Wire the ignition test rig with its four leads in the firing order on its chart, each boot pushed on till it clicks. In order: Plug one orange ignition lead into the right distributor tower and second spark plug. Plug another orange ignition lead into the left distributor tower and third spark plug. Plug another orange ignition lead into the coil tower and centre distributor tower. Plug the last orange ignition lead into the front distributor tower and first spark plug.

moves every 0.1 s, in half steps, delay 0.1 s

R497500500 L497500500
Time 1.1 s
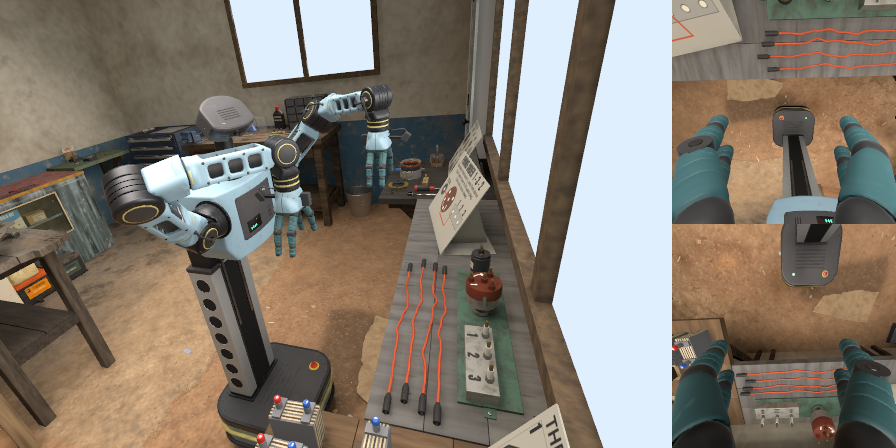C526 R466604441500600500534500594112t519434631i519566631m481566631r481434631e397553407 L526589499500600500466500406112t519566631i519434631m481434631r481566631e481551559

R497496500 L497496500
R498490501e506490501 L498490501e502494496
R498478501e503478500 L497478502e502480496
R498464501e504464499 L497464502e503466498
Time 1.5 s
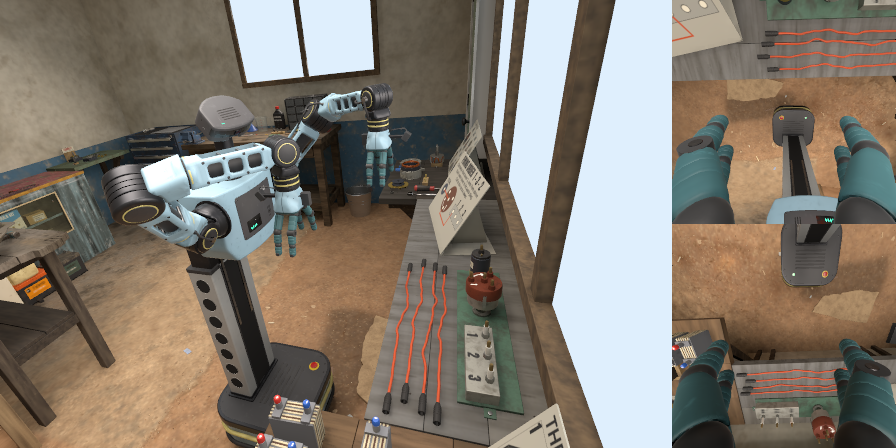C526 R466603441500600500534500594112t519434631i519566631m481566631r481434631e397552407 L527588499500600500466500406112t519566631i519434631m481434631r481566631e481550559

R496452501e503452500 L496452501e502456496
R496440501e504444502 L496440501e503450493
R497432500e502440503 L497432500e501446492
R497432500e505438504 L497432500e501444492
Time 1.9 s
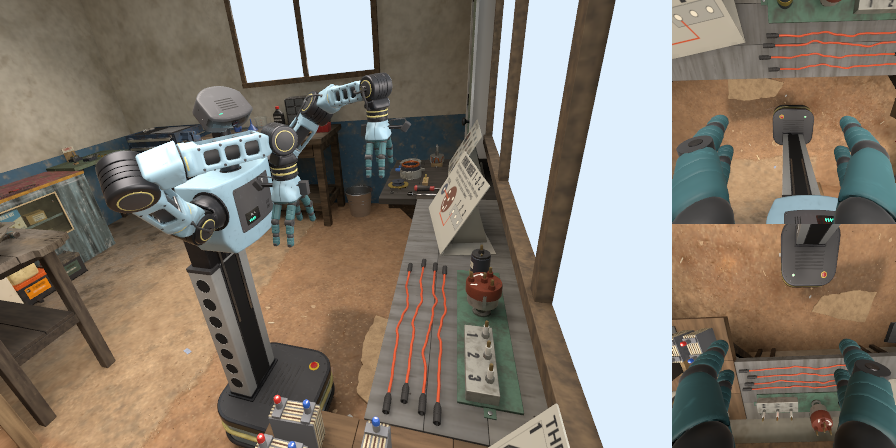C526 R466594441500600500534500594112t519434631i519566631m481566631r481434631e397544407 L526579499500600500466500406112t519566631i519434631m481434631r481566631e481542559

R497436500e504438502 L497436500e503444493
R497438500e504438502 L497436500e503444493
R497438500e504440502 L496438501e503444493
R497440500e506442501 L496440501e504446495
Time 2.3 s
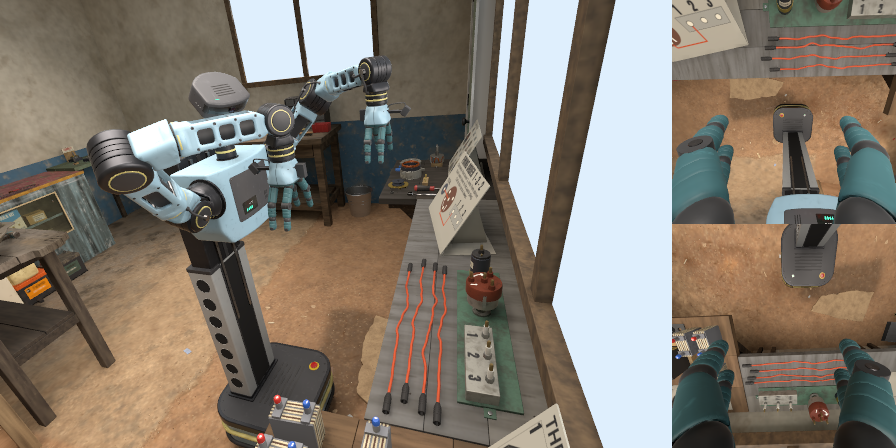C526 R466584441500600500534500594112t519434631i519566631m481566631r481434631e397535407 L527569499500600500466500406112t519566631i519434631m481434631r481566631e481532559

R497442500e506442501 L496442501e504446495
R497444500e506442501 L497444500e504446495
R498442501e506440501 L498442501e504446495
R498442501e506440501 L497440500e503446493
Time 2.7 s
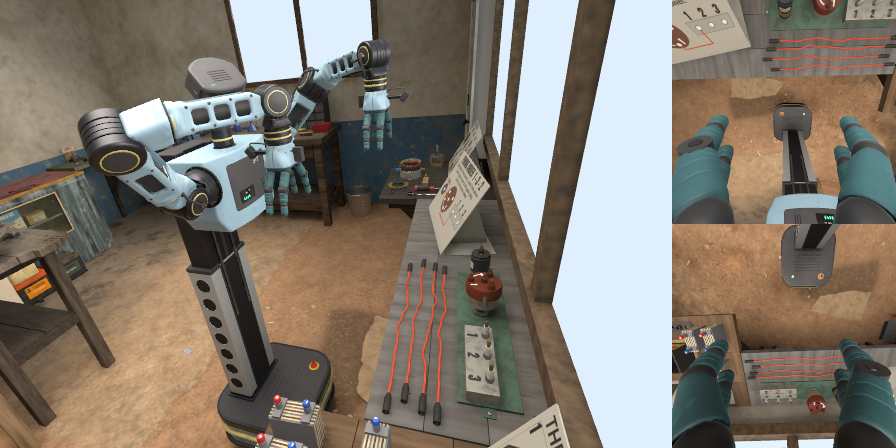C526 R466575441500600500534500594112t519434631i519566631m481566631r481434631e397525407 L527560499500600500466500406112t519566631i519434631m481434631r481566631e481523559

R496442501e506442501 L496442501e502446496
R496444501e506442501 L496442501e504446495
R496444501e504442499 L496444501e502446496
R497444500e506442501 L497444500e504446495
